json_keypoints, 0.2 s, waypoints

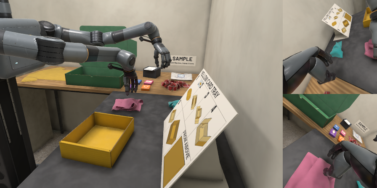R 571 188 72, 0 -7 -100, 4 100 -7, 41, tips 17 18 123, 26 75 125, 6 76 124, -15 76 121. L 733 342 196, 0 -1 -100, -71 71 -1, 31, tips 16 -23 123, 26 -71 124, 6 -71 125, -15 -71 121. Base. Camera 803 -809 444, -15 92 -35, 99 16 1
{"right": {"points": [571.1, 197.3, 192.0, 569.5, 158.0, 74.6, 571.8, 218.6, 70.0], "thumb": [17.0, 18.3, 123.2], "index": [26.1, 75.3, 124.6], "middle": [5.6, 75.8, 124.5], "ring": [-15.2, 76.4, 120.6]}, "left": {"points": [732.8, 342.5, 315.8, 714.9, 359.7, 195.6, 751.1, 323.6, 195.9], "thumb": [16.2, -23.1, 123.0], "index": [25.7, -70.9, 124.4], "middle": [5.6, -70.6, 124.5], "ring": [-14.7, -71.0, 121.2]}, "base": [0.0, 0.0, 0.000]}

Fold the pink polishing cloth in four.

{"right": {"points": [571.4, 201.0, 188.7, 570.0, 161.7, 71.3, 572.3, 222.4, 66.8], "thumb": [17.0, 18.0, 123.2], "index": [25.7, 75.4, 124.5], "middle": [5.6, 75.8, 124.4], "ring": [-14.7, 76.5, 120.6]}, "left": {"points": [731.9, 365.0, 316.5, 713.0, 381.3, 196.3, 751.1, 347.1, 196.6], "thumb": [16.3, -23.1, 123.0], "index": [25.6, -71.0, 124.4], "middle": [5.6, -70.8, 124.6], "ring": [-15.0, -71.0, 121.2]}}
